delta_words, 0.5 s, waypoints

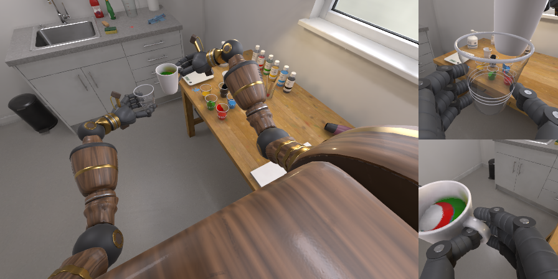R -117 426 687, -84 46 29, 33 -1 94, 0, tips 0 -8 143, 23 -8 140, 0 1 145, -23 2 145. L -256 503 569, 52 21 83, 85 0 -53, 52, tips 0 38 145, 23 -34 146, 0 -31 147, -23 -27 147. Camera 851, 0 80 61, 100 0 0

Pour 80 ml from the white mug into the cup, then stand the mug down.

R left 40 up 40 away 10 tipaway 10 ccw 11 tipright 10 open 1t500517490i500499500m500488494r500486493 L near 2 tipaway 0 close 14t500495499i500503500m500504500r500502499
